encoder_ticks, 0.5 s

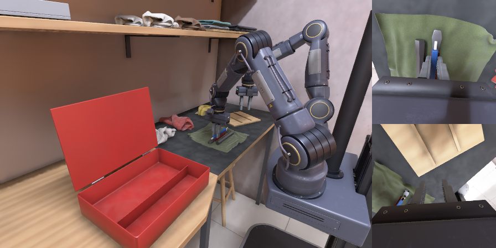R joints -9 14 -18 107 -18 58 52, 407 -292 116, 0 0 -100, -77 -64 0, 34. L joints -34 49 -4 91 -18 52 130, 451 -30 31, 0 0 -100, 100 -6 0, 12. Torso joints 441. Base. Camera 57 845 471, 51 -77 -38, -83 -56 2
1942,2207,1848,3267,1838,2710,2644,34,1657,2610,2000,3082,1845,2635,3532,12,441,0,0,2048

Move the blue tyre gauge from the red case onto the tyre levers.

1942,2207,1848,3267,1838,2710,2644,34,1657,2610,2000,3081,1846,2637,3532,27,441,0,0,2048
